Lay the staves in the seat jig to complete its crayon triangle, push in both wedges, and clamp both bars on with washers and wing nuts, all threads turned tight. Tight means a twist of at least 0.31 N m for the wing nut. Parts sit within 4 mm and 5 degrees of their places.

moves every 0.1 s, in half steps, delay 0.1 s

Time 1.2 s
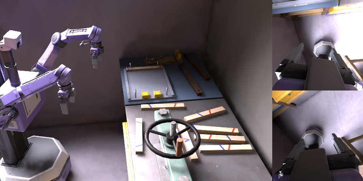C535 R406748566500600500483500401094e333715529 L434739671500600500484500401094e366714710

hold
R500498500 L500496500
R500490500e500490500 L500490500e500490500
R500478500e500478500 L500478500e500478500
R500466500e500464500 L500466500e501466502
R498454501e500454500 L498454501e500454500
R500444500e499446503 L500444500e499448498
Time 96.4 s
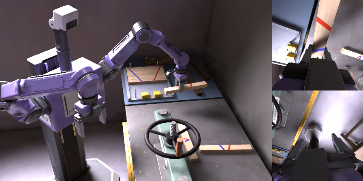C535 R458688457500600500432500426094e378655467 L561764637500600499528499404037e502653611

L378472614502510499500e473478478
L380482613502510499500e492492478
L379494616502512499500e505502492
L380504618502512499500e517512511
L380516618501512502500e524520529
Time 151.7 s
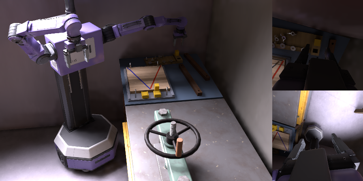C535 R423688581500600500420500440094e346655604 L582769800496598517598501519055e519697741

hold
hold
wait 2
L499512503499498498500
L496530508
L493556511499496498500
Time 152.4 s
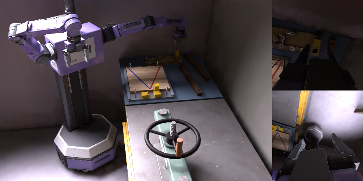C535 R423688581500600500420500440094e346655604 L582771800497598517598500519055e519697741

L494574513500494500500
L495578510
L497568510
L498550505
L499530503
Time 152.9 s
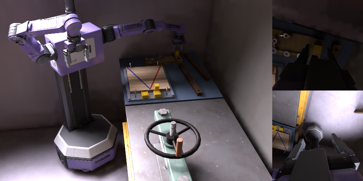C535 R423688581500600500420500440094e346655604 L581785802496598517598500522055e519706745

L500516500499500498500
hold
hold
L500500500500500500460
L500498500500500500460e502506493
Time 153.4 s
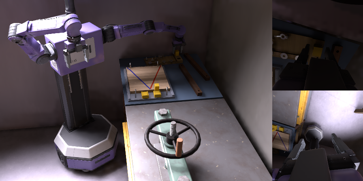C535 R423688581500600500420500440094e346655604 L581788803497599517598500522036e519707746

L500498500500500500464e501506491
Le502506493
hold
hold
hold
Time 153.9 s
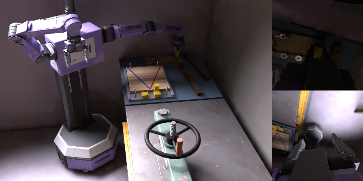C535 R423688581500600500420500440094e345655604 L581787802497599517598500522027e519708745

L498494501
L498488501
L499476498
L499462496
L496448489500506500500
L490438478500514500500
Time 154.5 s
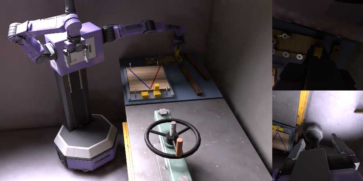C535 R423688581500600500420500440094e345655604 L581782802497599517598499522027e519704743

L479438455500532500500
L464442428500550500500
L449456398501570502500
L435468373501586502500
L427482357501596502500
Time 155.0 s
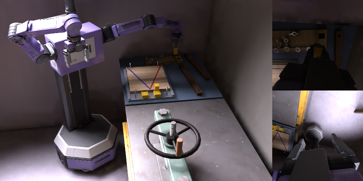C535 R423688581500600500420500440094e345655604 L574772787503599517599499486027e517686723

L422488350501602502500
L421492346501606502500e424404405
L421492346501606502500e415410423
L420494344501606502500e410416438
L420494344501606502500e408420455
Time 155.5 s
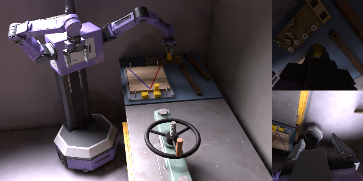C535 R423688581500600500420500440094e346655604 L560770760513598512571499430027e506670706

L419494342499606503500e407424469
L419494342499606503500e407430480
L421494342499606503500e408438488
L419494342501606502500e412446494
L419494342500606500500e416454498
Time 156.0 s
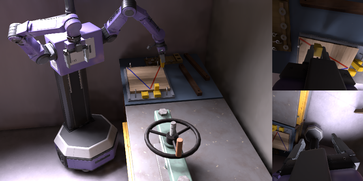C535 R423688581500600500420500440094e346655604 L543769726518598500499500400027e484653699

L419494340498606501500
L417492341498606501500
L417492341499608503500
L416494344499608503500e445482497
L417496343499606503500e455488494
